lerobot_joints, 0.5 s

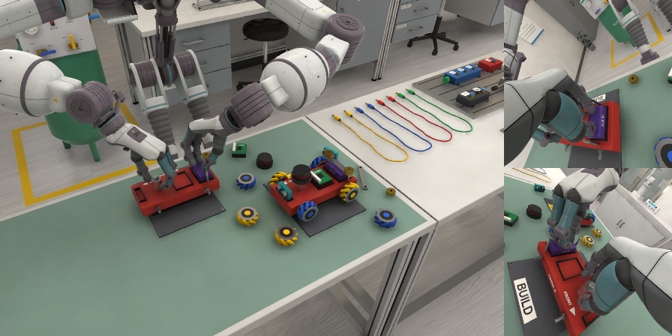R joints 90 81 -83 128 66 -40 15, 562 -284 92, 3 3 -100, 78 63 4, 36, tips 21 30 153, 34 85 155, 9 86 155. L joints 98 21 -85 93 117 -72 -95, 569 -157 101, 1 -30 -95, 89 44 -13, 14, tips 20 -41 153, 34 -75 154, 9 -75 155. Torso joints 451. Base. Camera 1369 -455 780, -67 38 -64, 50 86 -1
{"right_j1.pos": 90.0, "right_j2.pos": 80.9, "right_j3.pos": -82.8, "right_j4.pos": 128.1, "right_j5.pos": 65.7, "right_j6.pos": -39.6, "right_j7.pos": 14.8, "right_grip.pos": 30, "right_thumb_x.pos": 21.0, "right_thumb_y.pos": 29.8, "right_thumb_z.pos": 153.5, "right_index_x.pos": 34.3, "right_index_y.pos": 85.2, "right_index_z.pos": 155.1, "right_middle_x.pos": 8.7, "right_middle_y.pos": 86.5, "right_middle_z.pos": 154.7, "left_j1.pos": 98.0, "left_j2.pos": 20.9, "left_j3.pos": -84.5, "left_j4.pos": 93.0, "left_j5.pos": 117.2, "left_j6.pos": -71.7, "left_j7.pos": -94.6, "left_grip.pos": 12, "left_thumb_x.pos": 20.4, "left_thumb_y.pos": -41.0, "left_thumb_z.pos": 152.9, "left_index_x.pos": 33.8, "left_index_y.pos": -75.4, "left_index_z.pos": 154.4, "left_middle_x.pos": 8.9, "left_middle_y.pos": -75.2, "left_middle_z.pos": 154.6, "t1.pos": 451.5, "forward.pos": 0.0, "left.pos": 0.0, "turn_left.pos": 0.0}

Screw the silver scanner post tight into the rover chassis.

{"right_j1.pos": 92.4, "right_j2.pos": 76.8, "right_j3.pos": -82.4, "right_j4.pos": 117.2, "right_j5.pos": 104.6, "right_j6.pos": -47.1, "right_j7.pos": -43.0, "right_grip.pos": 29, "right_thumb_x.pos": 21.4, "right_thumb_y.pos": 30.1, "right_thumb_z.pos": 153.6, "right_index_x.pos": 34.3, "right_index_y.pos": 84.9, "right_index_z.pos": 154.6, "right_middle_x.pos": 8.7, "right_middle_y.pos": 86.2, "right_middle_z.pos": 154.8, "left_j1.pos": 97.0, "left_j2.pos": 20.6, "left_j3.pos": -84.8, "left_j4.pos": 91.7, "left_j5.pos": 117.5, "left_j6.pos": -72.0, "left_j7.pos": -95.6, "left_grip.pos": 19, "left_thumb_x.pos": 26.4, "left_thumb_y.pos": -32.0, "left_thumb_z.pos": 155.7, "left_index_x.pos": 33.8, "left_index_y.pos": -75.3, "left_index_z.pos": 154.4, "left_middle_x.pos": 8.9, "left_middle_y.pos": -75.5, "left_middle_z.pos": 154.7, "t1.pos": 451.4, "forward.pos": 0.0, "left.pos": 0.0, "turn_left.pos": 0.0}
